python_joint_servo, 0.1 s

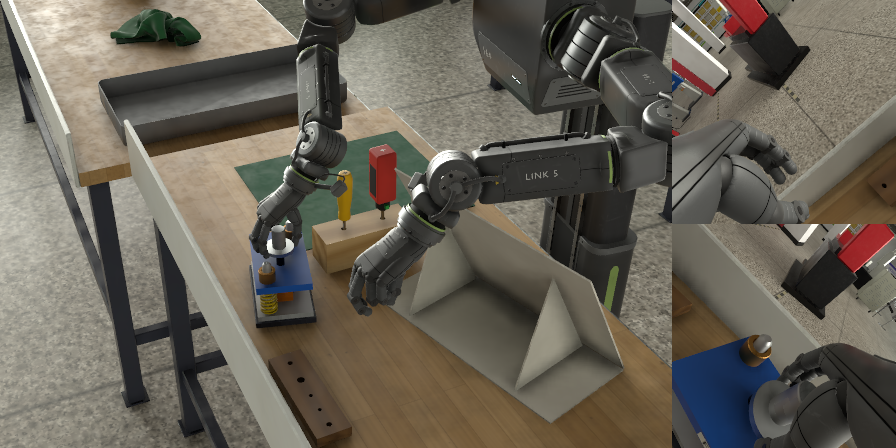R joints 80 11 -116 82 41 -53 89, 556 27 110, -1 0 -100, 98 18 -1, 47, tips 12 11 104, 20 71 105, 6 71 105, -8 34 53, -18 33 48. L joints 115 82 -122 101 74 -49 31, 524 448 296, 0 0 -100, -100 -10 0, 24, tips 13 -21 105, 20 -58 106, 5 -58 105, -9 -34 55, -19 -34 49. Torso joints 898. Base. Camera 874 1370 1093, -25 -79 -56, -95 31 -1
right.servo_j([1.403, 0.188, -2.024, 1.435, 0.716, -0.920, 1.547])
right.gripper.move(0.047)
right.move_thumb(0.012, 0.011, 0.104)
right.move_index(0.020, 0.071, 0.105)
right.move_middle(0.006, 0.071, 0.105)
right.move_ring(-0.008, 0.034, 0.053)
right.move_little(-0.018, 0.033, 0.048)
left.servo_j([2.007, 1.427, -2.121, 1.756, 1.288, -0.861, 0.546])
left.gripper.move(0.024)
left.move_thumb(0.013, -0.021, 0.105)
left.move_index(0.020, -0.058, 0.106)
left.move_middle(0.005, -0.058, 0.105)
left.move_ring(-0.009, -0.034, 0.055)
left.move_little(-0.019, -0.034, 0.049)
torso.move(0.898)
base.move(0.000, 0.000, 0.000)

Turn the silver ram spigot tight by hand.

right.servo_j([1.325, 0.019, -1.925, 1.249, 0.795, -1.363, 1.982])
right.gripper.move(0.032)
right.move_thumb(0.014, 0.025, 0.103)
right.move_index(0.020, 0.062, 0.105)
right.move_middle(0.005, 0.062, 0.103)
right.move_ring(-0.008, 0.034, 0.052)
right.move_little(-0.017, 0.034, 0.047)
left.servo_j([2.006, 1.425, -2.121, 1.754, 1.289, -0.861, 0.546])
left.move_thumb(0.012, -0.021, 0.105)
left.move_little(-0.018, -0.034, 0.048)
